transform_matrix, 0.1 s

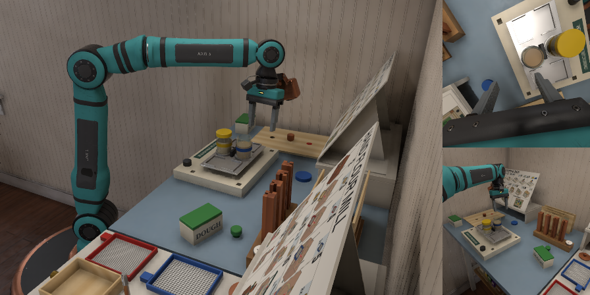R 681 27 176, -8 -12 -99, -84 54 0, 70. Base. Camera 674 -1053 616, -10 89 -44, 99 11 -2
matrix: -0.536 -0.841 -0.076 0.681 -0.831 0.542 -0.123 0.027 0.145 -0.002 -0.989 0.176; gripper: 0.070
base: 0.000 0.000 0.000

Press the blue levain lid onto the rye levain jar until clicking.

matrix: -0.125 -0.992 -0.022 0.736 -0.968 0.127 -0.217 0.016 0.218 -0.006 -0.976 0.167
